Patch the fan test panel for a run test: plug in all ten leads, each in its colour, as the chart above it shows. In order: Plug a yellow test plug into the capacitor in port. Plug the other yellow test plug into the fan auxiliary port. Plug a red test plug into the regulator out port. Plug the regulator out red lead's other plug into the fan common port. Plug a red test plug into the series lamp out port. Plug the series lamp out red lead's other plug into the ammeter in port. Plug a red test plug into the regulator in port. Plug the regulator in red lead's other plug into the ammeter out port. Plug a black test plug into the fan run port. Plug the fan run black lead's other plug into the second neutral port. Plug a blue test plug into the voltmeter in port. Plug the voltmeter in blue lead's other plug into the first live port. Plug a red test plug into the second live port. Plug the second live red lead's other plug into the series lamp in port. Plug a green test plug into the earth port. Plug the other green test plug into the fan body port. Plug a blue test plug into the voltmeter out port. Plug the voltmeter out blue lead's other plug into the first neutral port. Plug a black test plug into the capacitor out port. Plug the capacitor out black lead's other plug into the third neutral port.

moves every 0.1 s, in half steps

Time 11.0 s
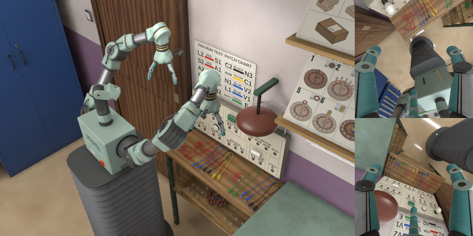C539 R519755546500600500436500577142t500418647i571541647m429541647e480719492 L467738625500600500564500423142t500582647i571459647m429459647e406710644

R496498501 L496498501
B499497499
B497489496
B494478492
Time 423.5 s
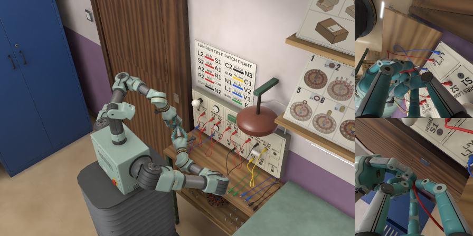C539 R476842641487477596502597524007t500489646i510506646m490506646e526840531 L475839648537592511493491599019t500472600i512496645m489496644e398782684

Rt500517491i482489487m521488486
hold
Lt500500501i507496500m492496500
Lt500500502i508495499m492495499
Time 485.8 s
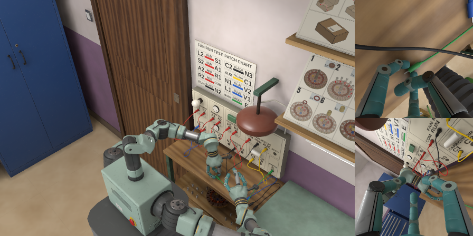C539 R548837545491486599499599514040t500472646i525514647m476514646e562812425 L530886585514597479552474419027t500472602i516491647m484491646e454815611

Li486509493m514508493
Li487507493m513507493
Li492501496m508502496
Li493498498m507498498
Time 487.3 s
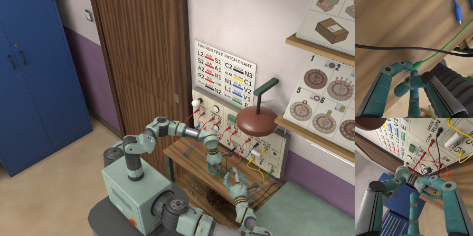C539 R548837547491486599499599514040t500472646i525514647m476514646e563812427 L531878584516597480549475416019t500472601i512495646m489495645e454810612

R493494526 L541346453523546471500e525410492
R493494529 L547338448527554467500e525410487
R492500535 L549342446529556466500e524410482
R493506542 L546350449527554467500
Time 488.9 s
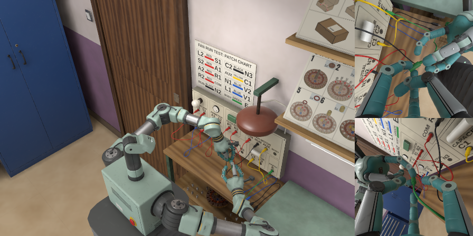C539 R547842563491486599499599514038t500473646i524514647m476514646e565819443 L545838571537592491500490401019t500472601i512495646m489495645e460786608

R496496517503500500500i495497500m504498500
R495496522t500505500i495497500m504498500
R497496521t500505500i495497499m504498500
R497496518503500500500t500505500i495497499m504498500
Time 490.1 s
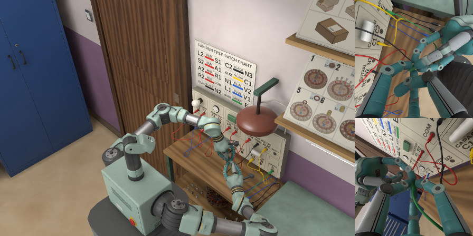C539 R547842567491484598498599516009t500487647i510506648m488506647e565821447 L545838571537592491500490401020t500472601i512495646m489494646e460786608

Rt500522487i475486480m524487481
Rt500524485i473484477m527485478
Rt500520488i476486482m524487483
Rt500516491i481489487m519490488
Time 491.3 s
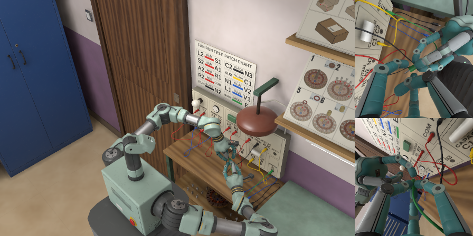C539 R546842567491484598498599516006t500489646i509505646m489506646e565821447 L545838571537592491500490401031t500472602i518490646m481489646e460786608

Li498501501
hold
hold
L495488507
R497498500 L493476514500502500500
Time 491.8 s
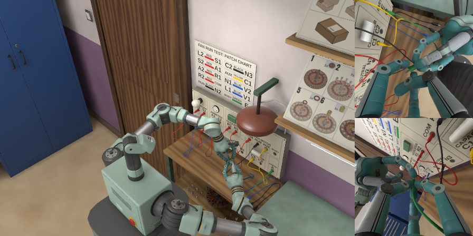C539 R546842567491484598498599516006t500489646i509505646m489506646e565821447 L545838571537592491500490401029t500472602i517491646m483490647e460786608

R506498492496508501500e502492496 L485462520500506503500
R520498483491518502500e499494483 L474456519499512506500
R544498466485536504500e494498458 L457462507497520513500
R566500451481554505500 L443474490497528518500
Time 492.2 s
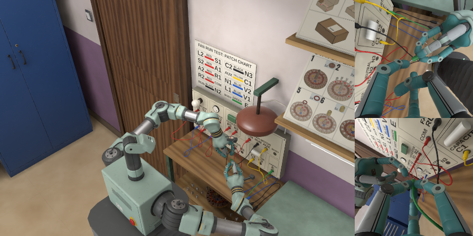C539 R549842565498487599498599513006t500489646i509505646m489506646e565820444 L542833574535593489496489401029t500472602i517491646m483490647e458782609

R587500438477570506500 L430486475498534523500
R603500433475582505500 L422496466499540527500
R612488444475588505500t500517491i480488486m520488486 L418500461497542528500
R616476461478590502500t500519489i478486483m523486483 L416502458497544531500
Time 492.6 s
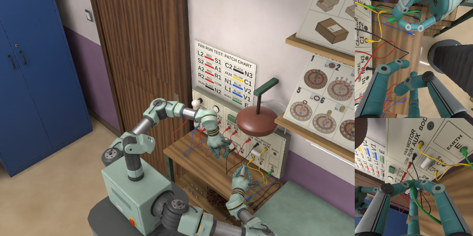C539 R565841556535497594498600504006t500489646i509505646m489506646e564819438 L532832569520596483479487403029t500472602i517491646m483490647e456779610

R612464491483582501500t500521487i475485480m525485480e512500568 L417504457496542529500
R605458517490570500500t500522486i474485479m526485479e513502588 L417502457496542529500
R596462537494550499500 L420504457497542528500
R583472550499532498500 L423504460497540528500
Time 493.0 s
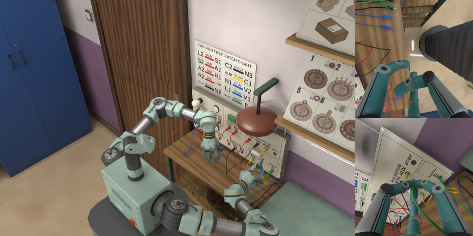C539 R582837556567504574498600497005t500489646i509505646m490506646e566819448 L519833563502598478461481410029t500472602i517491646m483490647e456776609

R566482549 L435502466498534523500
R549488540t500520488i476486481m524485482 L450500474498524517500
R529492525t500521487i475485480m524485481 L468498483499516511500
R513494515t500516491i480488486m519488487
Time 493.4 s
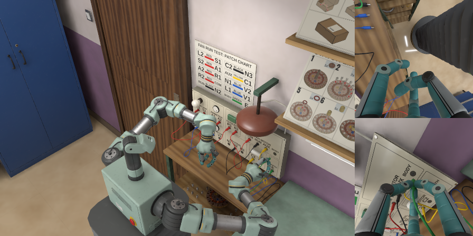C539 R592835562572503569498600497005t500489646i509505646m489506646e567818455 L511833558488597478450475417029t500472602i517491646m483490647e457775608

Ri481489487m518488487
hold
hold
hold
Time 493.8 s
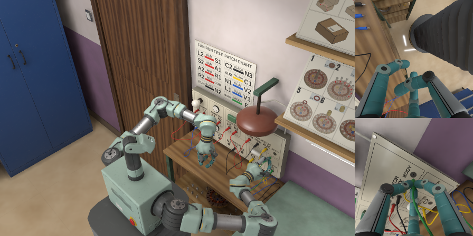C539 R592835563572503569498600497006t500489646i509505646m489506646e567818456 L510833558486597478449474418029t500472602i517491646m483490647e458775607

R502496506
R507496512500502500500
R515498518
R519498523
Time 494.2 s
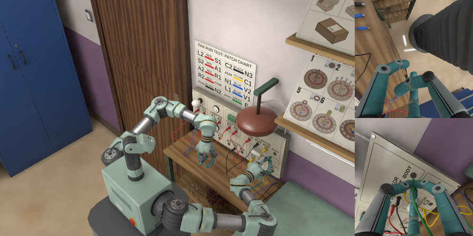C539 R594835564572503569498600497006t500489646i509505646m489506646e567818457 L510833558486597478449474418029t500472602i517491646m483490647e458775607

R520498525500502500500
R519496523
R519496520
R518496519
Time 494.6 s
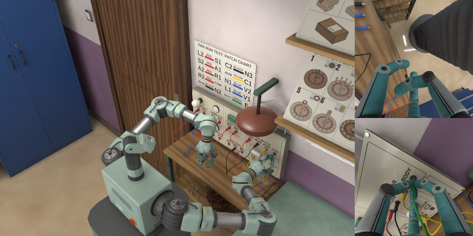C539 R597835568573503568498600497006t500489646i509505646m489506646e567818460 L510833558486597478449474418029t500472602i517491646m483490647e458775607

R518496519
R519496520t500518490i479487485m521487485
R517496517t500520488i476486482m524485482
Rt500522486i474485479m526484480
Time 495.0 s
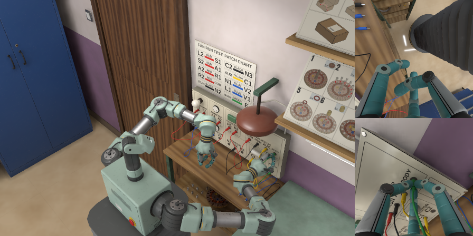C539 R599835569573503568498600497005t500489646i509505646m489506645e567818462 L510833557487597478449475418029t500472602i517491646m483490647e458775607

R511498514
hold
Ri473485479m526485480
hold
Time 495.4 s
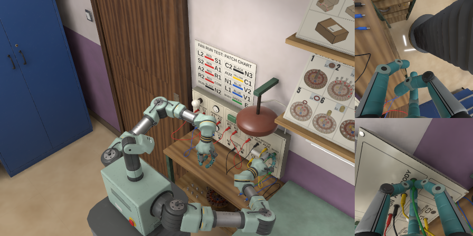C539 R599835570573503568498600498005t500490645i508505646m489506645e567818462 L510833557487597478449475418029t500472602i517491646m483490647e458775607

hold
hold
hold
R502496506e502492506
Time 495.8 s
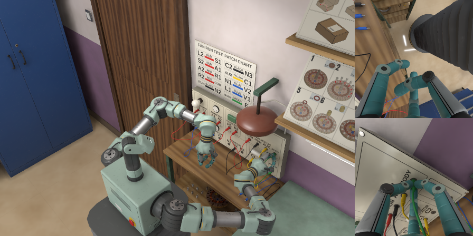C539 R599835570573503568498600498005t500490645i508505646m489506645e567818462 L510833557487597478449475418029t500472602i517491646m483490647e458775607

R498496501
R496496498
R493496498
hold
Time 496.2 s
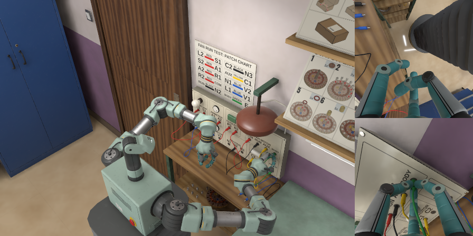C539 R599835570573503568498600497005t500490645i508505646m489506645e567817462 L510833558486597478449474418029t500472602i517491646m483490647e458775607

hold
hold
hold
Rt500516491i479488485m520488486
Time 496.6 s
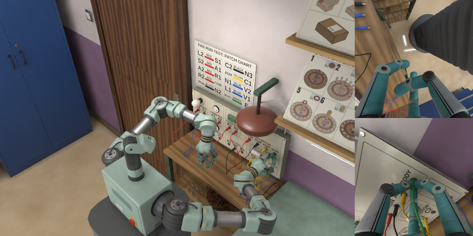C539 R599835570573503568498600497005t500490646i509505646m489506645e567817462 L510833558486597478449474418029t500472602i517491646m483490647e458775607

Rt500515492i481489486m519489488
Rt500516491i479488485m520488486
Rt500513493i483490488m517490489
Rt500505498i494496497m506496497
Rt500499500i501500500m499500500
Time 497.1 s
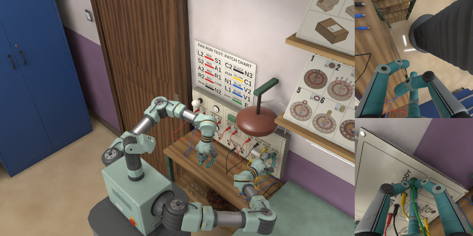C539 R599835570573503568498600497007t500489646i510505647m489506646e567817462 L510833558486597478449474418029t500472602i517491646m483490647e458775607

R497498500t500498500i501501500m498501500
Rt500497499i502501499m498501499
Rt500496499i503502499m497502499
Rt500488500i512508500m490506500
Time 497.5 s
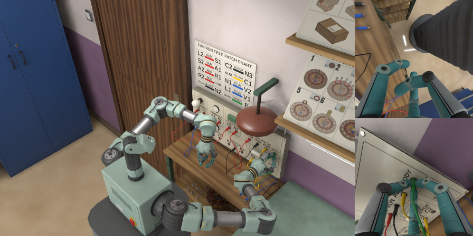C539 R599835570573503568498600497015t500484646i513507646m486508645e567817462 L510833558486597478449474418029t500472602i517491646m483490647e458775607

Rt500487501i512508501m490506501
R497496500
Rm496502501
hold
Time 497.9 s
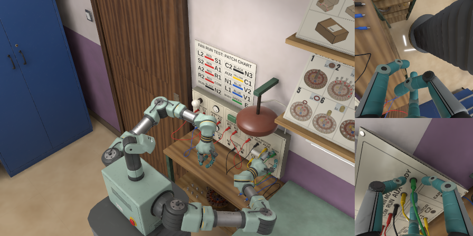C539 R599835570573503568498600497038t500472647i524514647m477513646e567817462 L510833558486597478449474418029t500472602i517491646m483490647e458775607

Ri501500500
hold
hold
R498496501
hold
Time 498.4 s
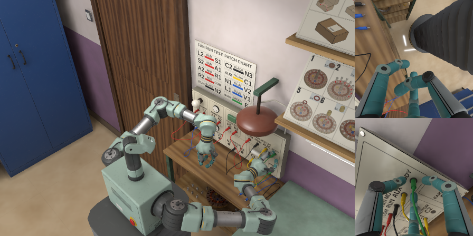C539 R599835570573503568498600497039t500472647i524514647m476513647e567817462 L510833558486597478449474418029t500472602i517491646m483490647e458775607

R497496500
R491496495
R481494487 L497500500
R464492470 L500502500
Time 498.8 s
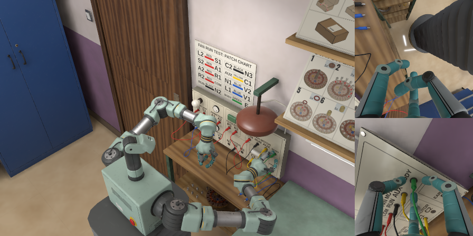C539 R599835569573503568498600497039t500472647i524514647m476513647e567817461 L510833558486597478449474418029t500472602i517491646m483490647e458775607

R446488451502498499500 L507510496500502497500
R429484424510492497500 L526532491503508495500
R422482403522482492500e490512397 L545556486508514491500
R432488393531468490500 L563576482509520490500
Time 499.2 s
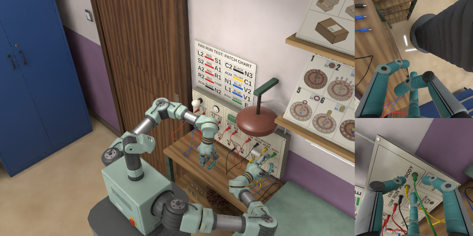C539 R590833560571500570499600501039t500472647i524514647m476513647e566819452 L513837557488597480446476419029t500472602i517491646m483490647e460777606

R448494390535456486500 L573586478512522490500
R457502392536448483500 L576590479511522488500
R464508394529442481500e467476366 L576588479513522487500
R470512398520438481500 L576586481513522487500
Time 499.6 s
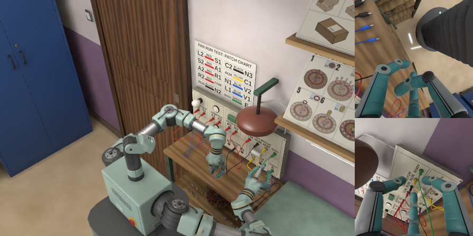C539 R583832544553481583504598520039t500472647i524514647m476513647e563818431 L525850554491599487436484425029t500472602i517491646m483490647e470783598

R471514399513436481500 L574586483513522487500
R474516397503434485500 L579584486513522487500
R476520393493432488500 L589586488513524487500
R476518393485432492500 L601584494514526486500
